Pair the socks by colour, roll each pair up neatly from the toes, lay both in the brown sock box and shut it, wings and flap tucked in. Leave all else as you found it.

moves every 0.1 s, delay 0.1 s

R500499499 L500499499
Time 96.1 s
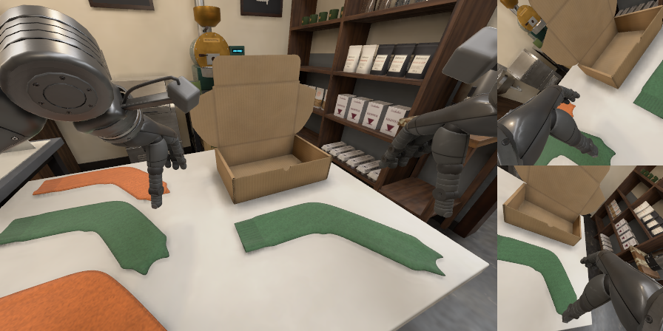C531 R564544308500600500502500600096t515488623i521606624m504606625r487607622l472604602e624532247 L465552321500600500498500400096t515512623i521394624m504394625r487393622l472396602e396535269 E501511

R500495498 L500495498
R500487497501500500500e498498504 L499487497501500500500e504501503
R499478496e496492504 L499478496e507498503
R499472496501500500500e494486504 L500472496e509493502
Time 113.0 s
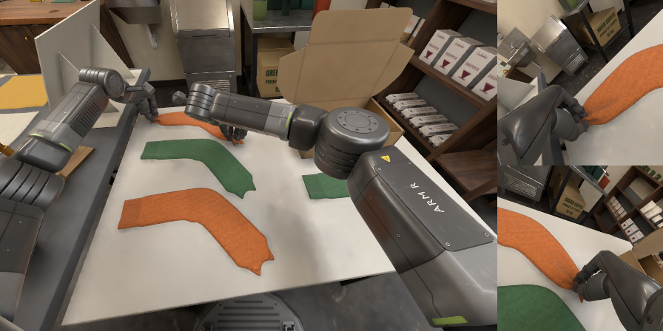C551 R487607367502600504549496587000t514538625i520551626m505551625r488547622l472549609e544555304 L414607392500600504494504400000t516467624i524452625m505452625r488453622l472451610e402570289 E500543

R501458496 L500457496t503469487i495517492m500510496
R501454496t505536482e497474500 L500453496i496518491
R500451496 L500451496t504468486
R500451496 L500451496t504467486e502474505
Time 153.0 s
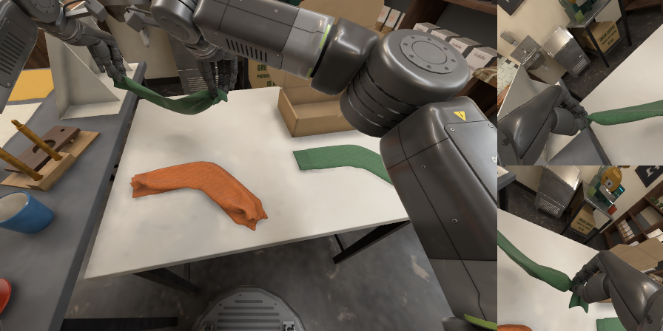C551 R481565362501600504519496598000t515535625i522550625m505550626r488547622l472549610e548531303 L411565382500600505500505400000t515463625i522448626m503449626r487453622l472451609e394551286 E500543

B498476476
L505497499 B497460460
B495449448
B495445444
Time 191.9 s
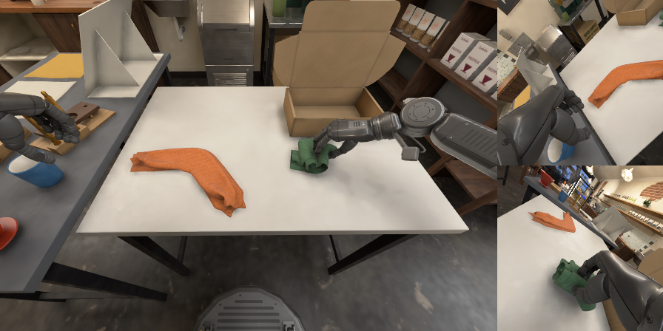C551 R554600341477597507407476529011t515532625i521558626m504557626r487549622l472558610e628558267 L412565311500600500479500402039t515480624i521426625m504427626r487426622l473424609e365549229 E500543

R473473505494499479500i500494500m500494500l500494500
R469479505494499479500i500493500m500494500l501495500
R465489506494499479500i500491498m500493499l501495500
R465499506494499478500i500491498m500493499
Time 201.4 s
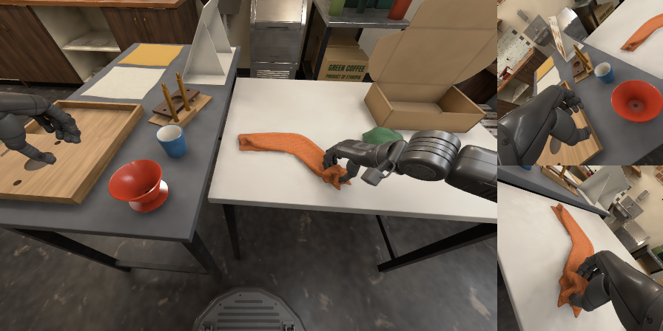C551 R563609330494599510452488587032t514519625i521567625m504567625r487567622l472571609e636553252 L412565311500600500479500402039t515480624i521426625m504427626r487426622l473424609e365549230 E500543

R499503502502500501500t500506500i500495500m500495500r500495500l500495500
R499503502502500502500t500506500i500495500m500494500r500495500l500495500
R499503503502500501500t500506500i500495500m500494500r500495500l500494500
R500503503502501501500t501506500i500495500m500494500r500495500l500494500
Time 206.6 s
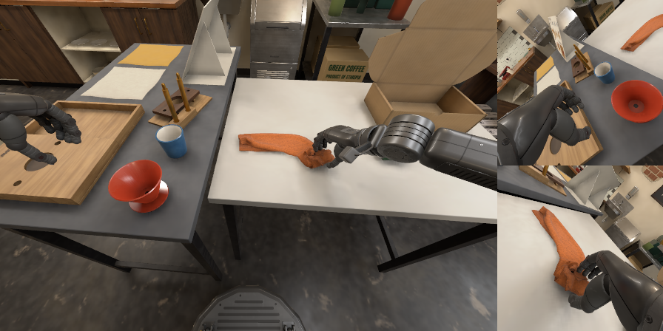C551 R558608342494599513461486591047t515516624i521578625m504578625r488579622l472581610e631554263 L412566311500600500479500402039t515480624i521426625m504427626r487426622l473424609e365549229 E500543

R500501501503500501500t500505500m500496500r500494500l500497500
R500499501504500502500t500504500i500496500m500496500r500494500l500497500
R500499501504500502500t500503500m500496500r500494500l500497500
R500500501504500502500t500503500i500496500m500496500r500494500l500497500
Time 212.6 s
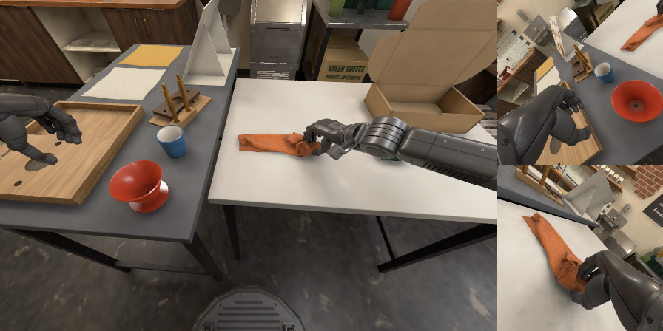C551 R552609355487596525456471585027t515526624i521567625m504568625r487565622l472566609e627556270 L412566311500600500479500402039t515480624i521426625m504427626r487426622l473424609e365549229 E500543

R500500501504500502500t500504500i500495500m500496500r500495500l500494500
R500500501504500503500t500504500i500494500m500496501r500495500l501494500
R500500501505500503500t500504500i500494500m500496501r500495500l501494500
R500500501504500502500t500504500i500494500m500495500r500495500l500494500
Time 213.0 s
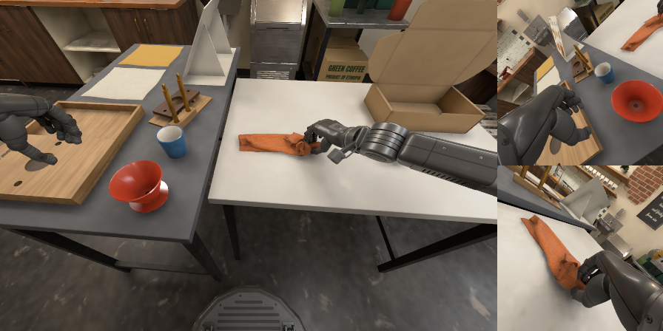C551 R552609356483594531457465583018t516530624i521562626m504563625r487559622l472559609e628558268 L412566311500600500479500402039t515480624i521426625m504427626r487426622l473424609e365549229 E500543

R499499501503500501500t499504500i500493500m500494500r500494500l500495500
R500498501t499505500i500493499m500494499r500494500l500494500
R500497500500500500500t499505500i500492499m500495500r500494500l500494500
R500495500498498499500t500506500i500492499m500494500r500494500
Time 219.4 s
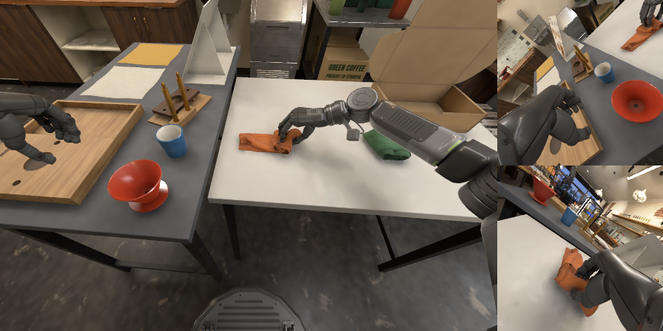C551 R532606360465593508409464519017t515526625i522558626m504557626r487552622l472556610e609564288 L412565311500600500479500402039t515480624i521426625m504427626r487426622l473424609e365549229 E500543

R478467501495497478500i499492499m500493499l500494500
R472470502496497476500i499491498m500493499
R465478502496497474500t500509499i499493498m500497499
R463489503496497474500t501523494i499488495m501494496
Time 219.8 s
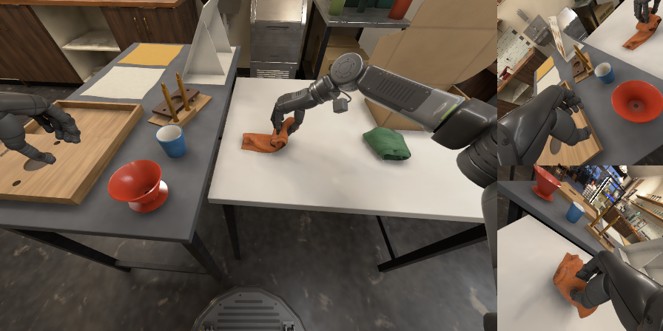C551 R524595361495600501402495517012t516524625i521552626m504551626r488547622l472550610e594546298 L412565311500600500479500402039t515480624i521426625m504427626r487426622l473424609e365549229 E500543

R462502502496497474500t503535488i498483493m501491495
R465513502497497475500t503538485i498480491m501489494
R471520501498498478500e434495511
R478521500498498481500
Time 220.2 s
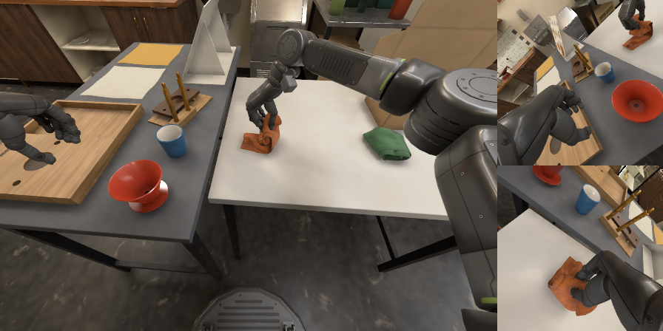C551 R510598361534594495407534512007t515527625i521549625m503550626r488548622l472549610e566541305 L412566311500600500480500402039t515480624i521426625m504427626r487426622l473424609e365549229 E500543

R489513499499499489500t503528491i499493497m502497497r499505501l499505500
R496504499500499496500t501509497i500508500m501511500r499514501l498514501
Rt500495500i500520500m500518500r499521500l499520500
R500497499t500491500i500517500m501515499r501517499l500516500
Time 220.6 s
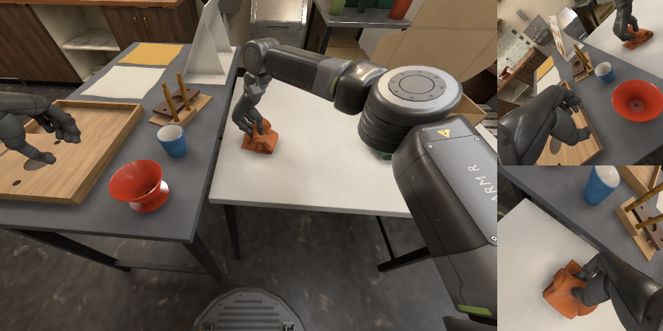C551 R507602362544590495411544510015t515530624i521559626m503561626r487560623l471562610e557542306 L413565311500600500479500402039t515480624i521426625m504427626r487426622l473424609e365549229 E500543

Rt500489500i500516498m501514499r501508499
R499495499500500502500t500501500i500501499m501500500r501499500l502500499
R499485499501500510500t500499500i500501499m500501500r500503500l501504499
R502474499503501519500t500495500i500505500m500505500r500509500l501509499
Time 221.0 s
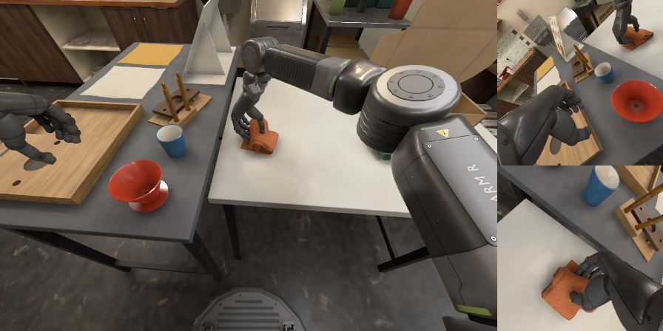C551 R506600362542591495410542510033t515523624i521571625m504570625r488567622l472569609e560541306 L413565311500600500479500402039t515480624i521426625m504427626r487426622l473424609e365549229 E500543

R515476498503501525500t500488500i500512501m500513500r500511500l500514500
R528488496503502526500r500511500l501510500e566511489
R536497495503502527500i500506500r500507500e569520484
R538499495504503526500l500503500
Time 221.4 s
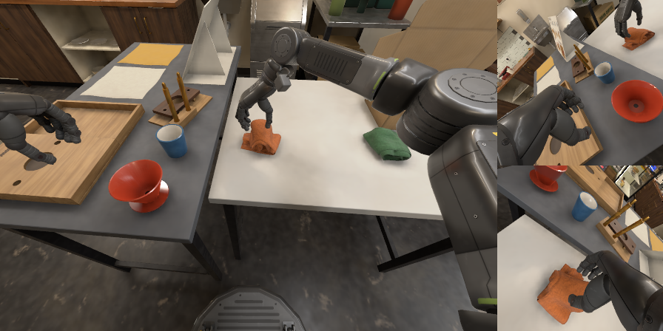C551 R513594361504600500401504514054t515512625i521581626m504582625r488581622l473583609e585544302 L413566311500600500479500402039t515480624i521426625m504427626r487426622l473424609e365549229 E500543

R538501494504503526500
R535500495503502524500
R524501496502501516500
hold
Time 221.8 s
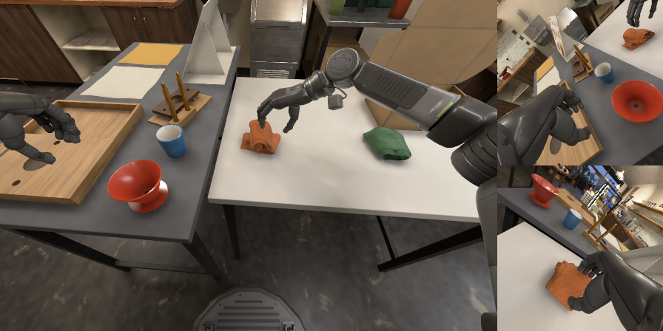C551 R524594360475597504405474516056t515511624i521582625m504582625r488582622l473585609e604556292 L412565311500600500479500402039t515480624i521426625m504427626r487426622l473424609e365549229 E500543

hold
hold
hold
hold
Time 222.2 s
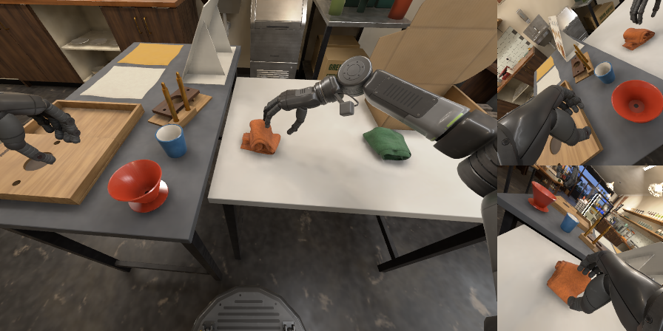C551 R525594360472596505405472516056t515511624i521582625m504582625r488582622l473585609e604557292 L412565311500600500480500402039t515480624i521426625m504427626r487426622l473424609e365549229 E500543

hold
R501499498
hold
hold
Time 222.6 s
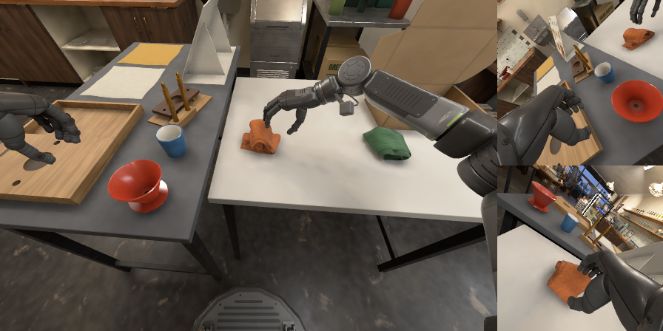C551 R525594359473596505405472516056t515511624i521582625m504582625r488582622l473585609e604557292 L412565311500600500479500402039t515480624i521426625m504427626r487426622l473424609e365549229 E500543

hold
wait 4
R498516499500504500500
R495531500500507500500e502510497
R495536499500506500500
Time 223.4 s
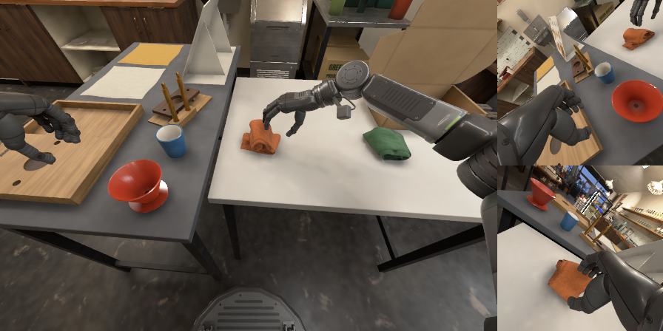C551 R524601359473596506406472521056t515511624i521582625m504582625r488582622l473585609e605559292 L412565311500600500479500402039t515480624i521426625m504427626r487426622l473424609e365549229 E500543

R496526500t500504500i500497500m500497500r500497500l500497500
R497516499500501501500t500506500i500495500m500495500r500495500l500495500
R498505500501500502500i500495500m500495500r500495500l500495500
R499500500501500502500t500505500i500495500m500495500r500495500l500495500
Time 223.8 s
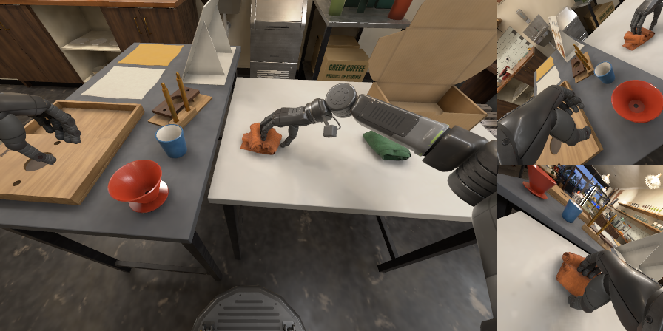C551 R522608360472596507407471523047t515516625i521578625m504578625r488578622l473580609e604563291 L412566311500600500479500402039t515480624i521426625m504427626r487426622l473424609e365549229 E500543

R499500500501500502500t500504500i500495500m500495500r500495500l500495500
R499500500501500502500t500504500i500495500m500495500r500494500l500495500
R498500500501500503500t500504500i500496500m500495500r500494500l500495500
R498500500t500504500i500496500m500495500r500494500l500495500
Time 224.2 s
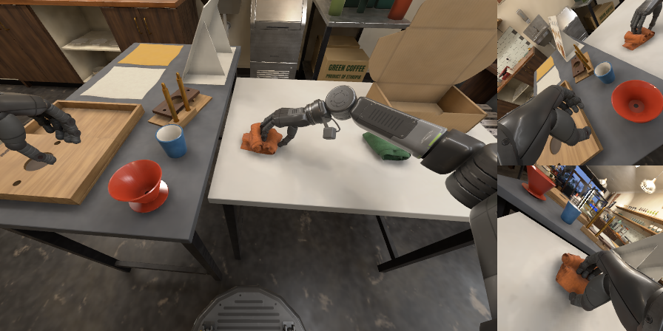C551 R521608360468594508408467523036t515521625i521572625m504571625r488571622l472573609e604565291 L412566311500600500480500402039t515480624i521426625m504427626r487426622l473424609e365549229 E500543

R499500500500500502500t500505500i500496500m500495500r500494500l500495500
R498500500500500502500t500505500i500496500m500495500r500494500l500495500
R498500500501500503500t500505500i500496500m500495500r500494500l500495500
R498500500501500503500t500505500i500496500m500495500r500494500l500495500
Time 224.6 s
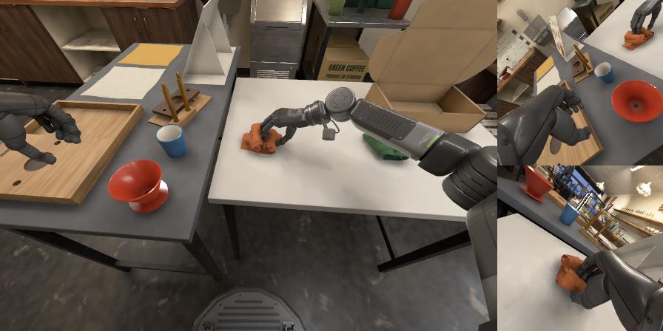C551 R520608361465593509409464522026t515526625i521567625m504565625r488563622l472567609e604566291 L412566311500600500479500402039t515480624i521426625m504427626r487426622l473424609e365549229 E500543

Rt500506500i500496500m500495500r500494500l500495500
R499500500500500502500t499506500i500496500m500495500r500494500l500495500
R499500499501500502500t499506500i500495500m500495500r500494500l500495500
R505500498501500502500t499507499i500495500m500495500r500494499l500495500
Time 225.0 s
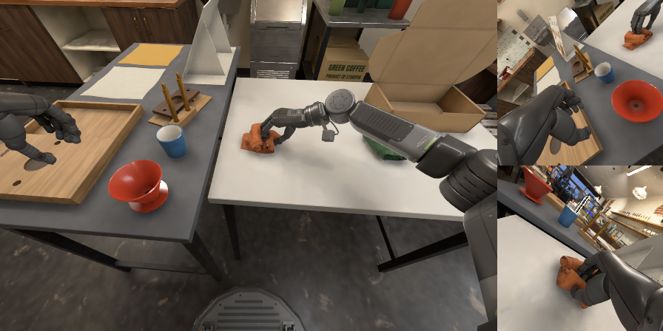C551 R519608361462592509410461522017t515530625i521564625m504561626r488557622l472562609e604568291 L412566311500600500479500402039t515480624i521426625m504427626r487426622l473424609e365549229 E500543

R511499496t500507499i500495500m500494500r500494499l500495500
R514498496t500507500i500494500m500494500r500494500l500495500
R513495496499500498500t500506500i500494500m500494500r500495500l500495500
R507486497498500493500t500507500i500493500m500493499r500495500l500495500e501479504
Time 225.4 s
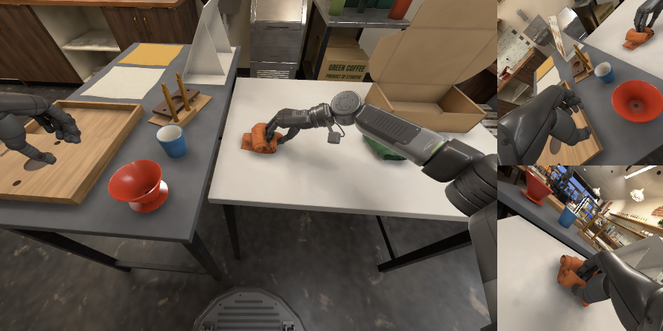C551 R524607359463593509410462522008t515534626i521559626m504556627r487550622l472555609e607568289 L412566311500600500479500402039t515480624i521426625m504427626r487426622l473424609e365549229 E500543

R498476499497499487500t500509499i500492499m500492498l500494500
R488469502496499482500t500506498i500491498m500491498
R480470503495499480500t500506498i499490498l501497500
R473473505495499479500t501514496i499493498m500495497
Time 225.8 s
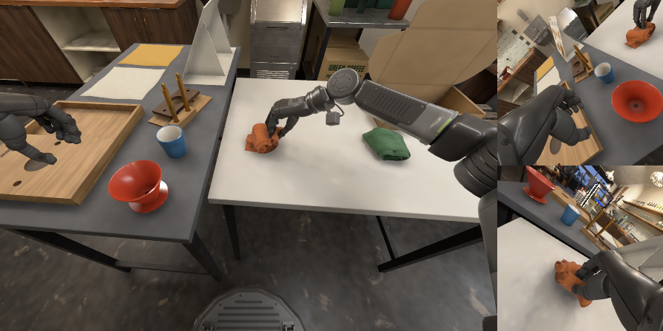C551 R521598360484599504404483522006t515532626i522554627m504552627r487547622l472550609e600553295 L412566311500600500480500402039t515480624i521426625m504427626r487426622l473424609e365549229 E500543

R469479506495499478500t502528491i498488495m501493496
R466489506495499478500t504540484i498483492m501491494e438469522
R466500506496499478500t505542481i498480491m501488494e432477518
R467509506496499479500
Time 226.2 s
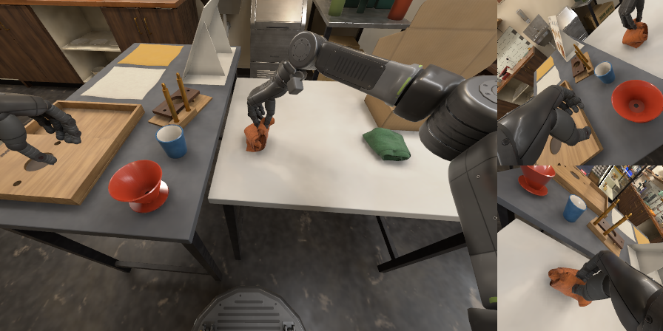C551 R508593363515599496403515521004t514535626i519554626m503554627r487548622l473549609e576541304 L412566311500600500480500402039t515480624i521426625m504427626r487426622l473424609e365549229 E500543

R470515505496499480500
R476519504497499481500
R482519502498499484500
R490513500499500490500t503528488i498489495m502495496r500506501l498506501e460515497
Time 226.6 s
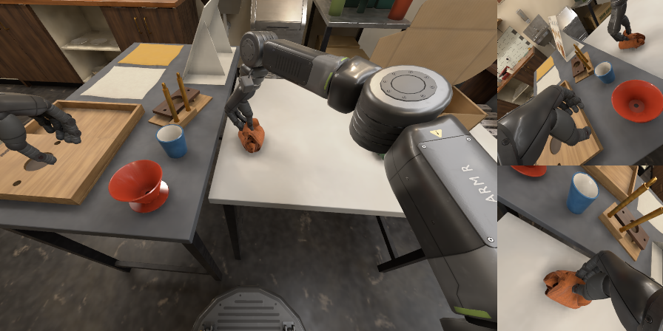C551 R499600364540591492411541518004t514535626i522554626m502554627r487548622l473549609e548543305 L413566311500600500479500402039t515480624i521426625m504427626r487426622l473424609e365549229 E500543

R497504499t501505496i499506499m501510499r499517502l498517501e484511500
R501499499500500500500t501488498i499515500m501515499r500525501l500523500
R501498500t501483499i500517499m501512498r501517499l501518499
R499497500t501481500i500516499m501512499r501509498l501509499
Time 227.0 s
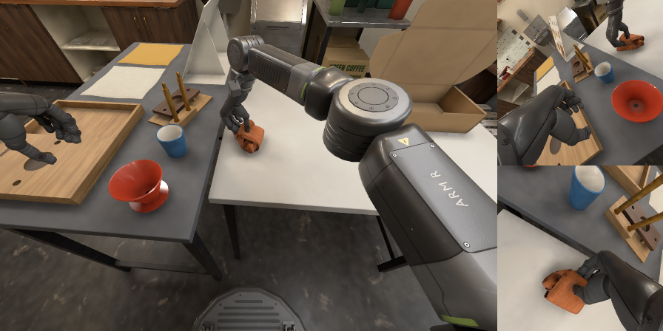C551 R498601364543590491412544518024t515528624i521567626m504567625r487570623l472570610e544545305 L413565311500600500479500402039t515480624i521426625m504427626r487426622l473424609e365549229 E500543

R498495499500500502500t500498500i500500499m500499500r500496498l501497499
R498483496502500509500t500501500i500499500m500502500r500501499l500501500
R499471493504499517500t500497500i500503500m500505500r500507500l500507500
R505468480504498518500t500489500i500512500m500513500r500512500l500513500
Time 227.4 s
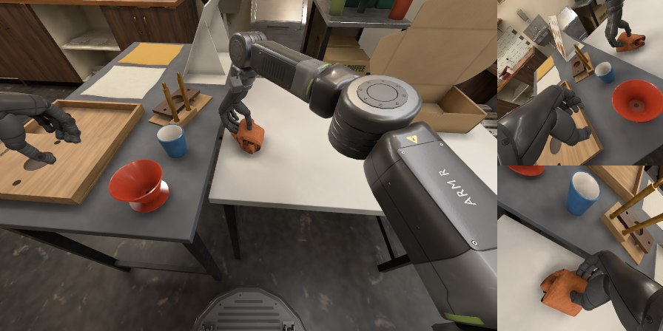C551 R497595364533594494408533519034t515522624i521571625m504571625r487572621l472573610e554543306 L413566311500600500480500402039t515480624i521426625m504427626r487426622l473424609e366549229 E500543

R509474466502496515500t500484500i500516500m500516500r500514501l500517499
R511479456501495511500t500482500i500517500m500518500r500516500l501514499
R512480453501494510500t500482500i500518500m500518500r500517500l501513497
R512481452501494510500t500487500m500513500r500514499l500509496
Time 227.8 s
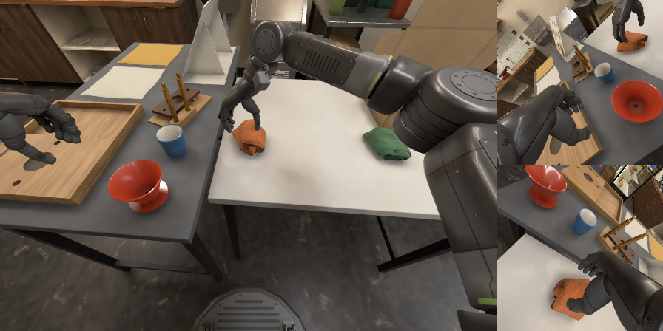C551 R500585346514599499402514512082t515499624i521595626m504595625r487594622l473594607e578541303 L412565311500600500479500402039t515480624i521426625m504427626r487426622l473424609e365549229 E500543

R513481451500494510500r500509500l499507497e545499485
R514481452500494510500r500504500e540498484
R513481454500495509500
R509488468500497506500
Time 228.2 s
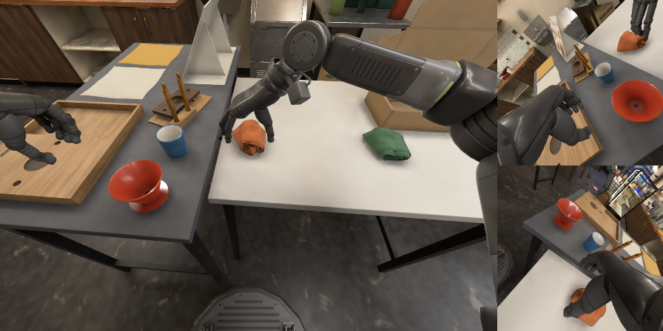C551 R504579330502600500400502505090t515494624i521599625m504599625r487600622l472599605e596541297 L412566311500600500479500402039t515480624i521426625m504427626r487426622l473424609e365549229 E500543

hold
R501500498
hold
hold
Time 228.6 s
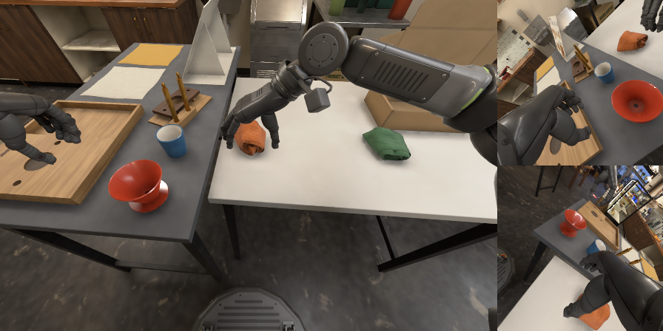C551 R504578326500600500400500504090t515494624i521599625m504599625r487600622l472600605e598541295 L412566311500600500479500402039t515480624i521426625m504427626r487426622l473424609e365549229 E500543

hold
B501498500
B502493500
B504485499
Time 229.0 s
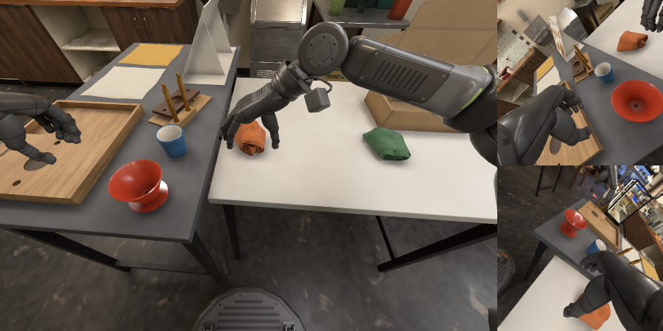C551 R505578326500600500400500504090t515494624i521599625m504599625r487600622l472600605e599541296 L413566311500600500479500402039t515480624i521426625m504427626r487426622l473424609e366549230 E500543

B506477498
B509469498
B511462498
B513456498
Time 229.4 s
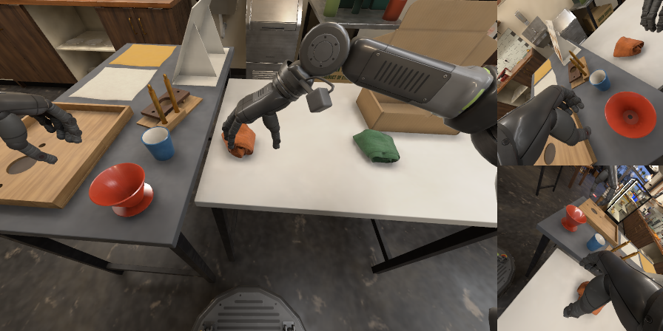C551 R505578326500600500400500504090t515494624i521599625m504599625r487600622l472600605e599541296 L413565311500600500479500402039t515480624i521426625m504427626r487426622l473424609e366549230 E500543

B514451497
B516446497
B517441496
B518437496
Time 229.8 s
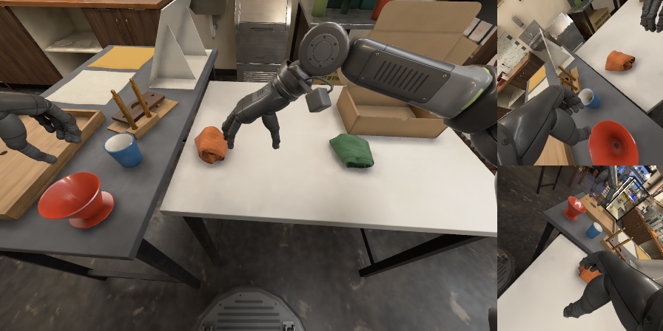C551 R505578326500600500400500504090t515494624i521599625m504599625r487600622l472600605e599541296 L413566311500600500479500402039t515480624i521426625m504427626r487426622l473424609e366549230 E500543

B519434496
B520432496
B520429496
B520429495
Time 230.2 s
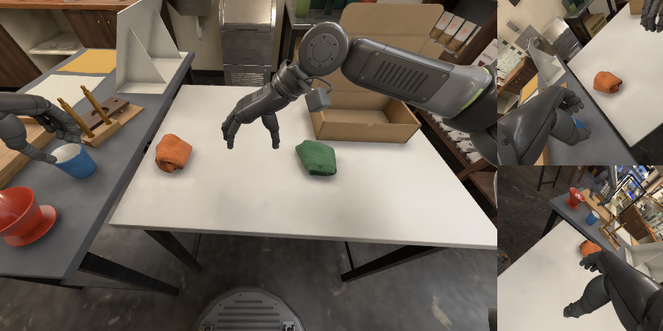C551 R505578326500600500400500504090t515494624i521599625m504599625r487600622l472600605e599541295 L413566311500600500479500402039t515480624i521426625m504427626r487426622l473424609e365549229 E500543

B520430495
B520431496
B519433497
B518435496
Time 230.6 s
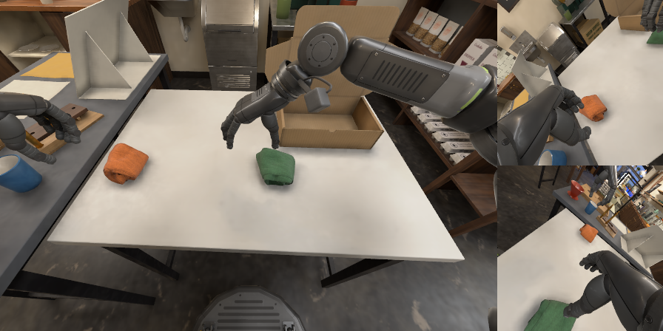C551 R504578326500600500400500504090t515494624i521599625m504599625r487600622l472600605e594541295 L412566311500600500480500402039t515480624i521426625m504427626r487426622l473424609e361549228 E500543

B517439496
B516443496
B515447497
B514453497
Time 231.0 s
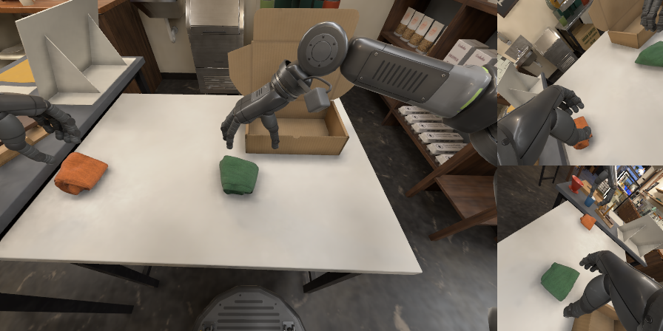C551 R504578326500600500400500504090t515494624i521599625m504599625r487600622l472600605e598541295 L412565311500600500480500402039t515480624i521426625m504427626r487426622l473424609e365549229 E500543

B512460498
B510466498
B508473498
B506481499
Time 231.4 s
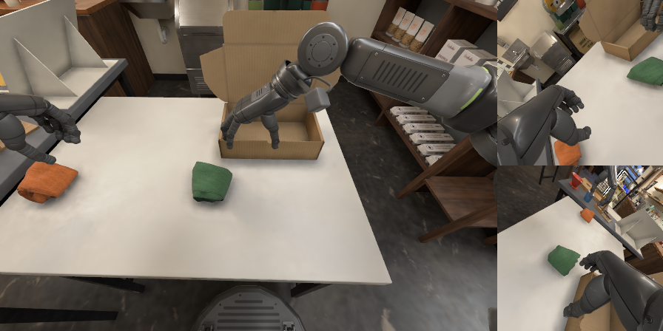C551 R504578326500600500400500504090t515494624i521599625m504599625r487600622l472600605e596541295 L412565311500600500479500402039t515480624i521426625m504427626r487426622l473424609e363549228 E500543

B503488499
hold
hold
hold
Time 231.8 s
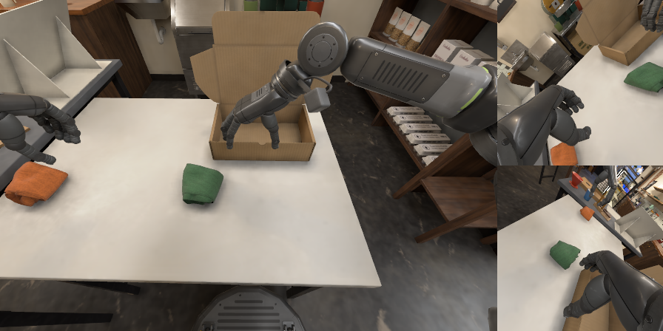C551 R504578326500600500400500504090t515494624i521599625m504599625r487600622l472600605e598541296 L412565311500600500480500402039t515480624i521426625m504427626r487426622l473424609e365549229 E500543

hold
hold
hold
hold
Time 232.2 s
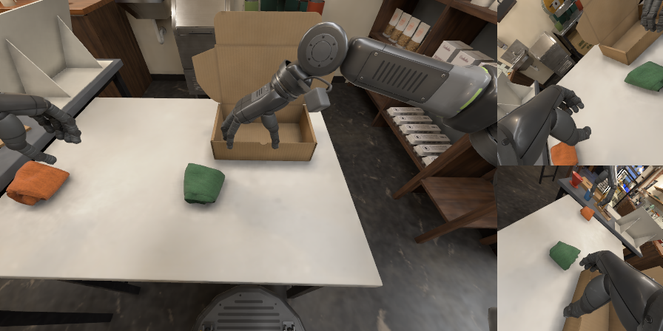C551 R504578326500600500400500504090t515494624i521599625m504599625r487600622l472600605e598541295 L412566311500600500479500402039t515480624i521426625m504427626r487426622l473424609e365549229 E500543

hold
hold
Lt500502501i500496501m500499500
Lt500516501i500480499m500488500r500495500l500499500
Lt498535497i500461492m500468496r500479499l499488498
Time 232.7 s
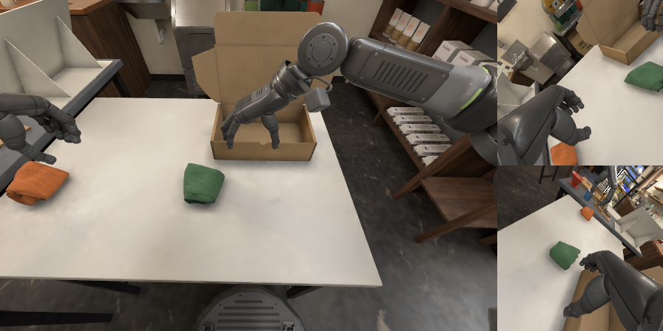C551 R504578326500600500400500504090t515494624i521599625m504599625r487600622l472600605e598541296 L412566311500600500479500402042t515481625i521424626m504426626r487426622l473424609e365549229 E500543

Lt499545488i500453483m500458490r500459492l498476494
Lt499539483i500466485m500458484r500452484l498464485
Lt499524485i500481488l498467481
Lt501511490i500492495m500485491r500483491l500479485
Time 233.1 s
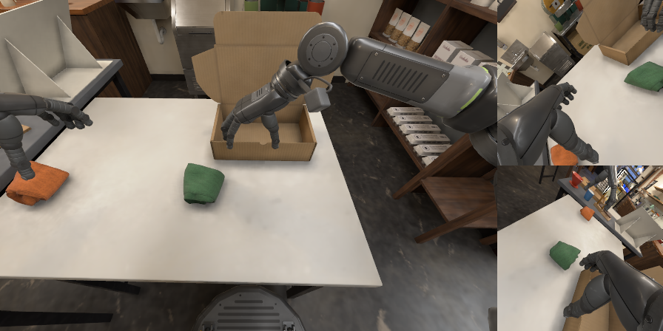C551 R504578326500600500400500504090t515494624i521599625m504599625r487600622l472600605e598541296 L412566311500600500479500402096t514529613i521375611m504379614r487381612l470393600e365549229 E500543

Lr500493495l500491491
Ll500494493
Rt500498500i500503499m500501500 Ll499496495
Rt500490498i500512496m500507498r500503499l500501500
